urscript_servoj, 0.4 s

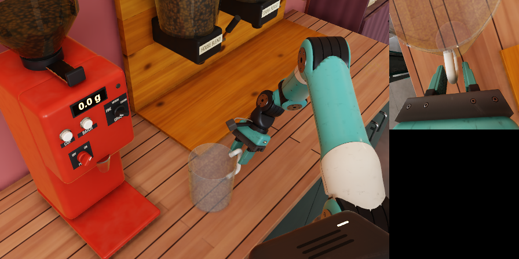R joints 41 63 93 -38 39 -104, 635 -278 992, 7 57 -82, 99 -12 0, 34. Torso joints 872. Camera 172 363 1863, 51 -50 -70, -70 -72 0
servoj([0.7233, 1.0947, 1.6219, -0.6552, 0.6872, -1.8167])
rq_move(163)
set_torso([0.872])

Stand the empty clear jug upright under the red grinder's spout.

servoj([0.7228, 1.0898, 1.6277, -0.6501, 0.6815, -1.8224])
rq_move(231)
